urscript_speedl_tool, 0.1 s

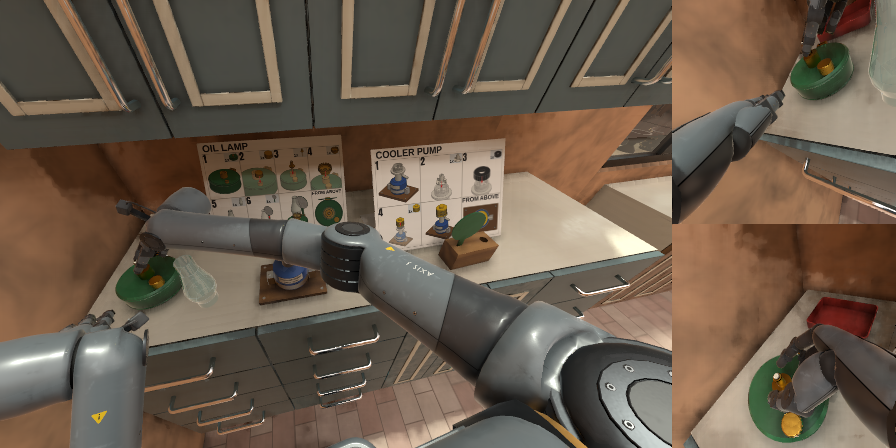R -467 435 356, -52 68 -52, -50 26 83, 20, tips 17 21 124, 26 72 125, 6 44 74, -13 40 66. L -410 465 151, -5 100 2, 84 5 -54, 29, tips 58 -103 74, 34 -145 95, 6 -153 101, -22 -144 97. Base. Head -17 41. Camera 529, 0 66 75, 100 0 0

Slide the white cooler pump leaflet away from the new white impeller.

speedl(in_tool([-0.020, 0.008, -0.066, 0.00, 0.00, 0.00]), a=5) # right
rq_move(203) # right
set_thumb([0.000, 0.000, 0.000]) # right
set_index([0.000, 0.000, 0.000]) # right
set_middle([0.000, 0.000, 0.000]) # right
set_ring([0.002, -0.003, 0.010]) # right
speedl(in_tool([0.000, 0.000, 0.000, 0.00, 0.00, 0.00]), a=5) # left
rq_move(179) # left
set_thumb([0.000, 0.000, 0.000]) # left
set_index([0.000, 0.000, 0.000]) # left
set_middle([0.000, 0.000, 0.000]) # left
set_ring([0.000, 0.000, 0.000]) # left
set_base([0.000, 0.000, 0.00])
set_head([0.00, 0.00])
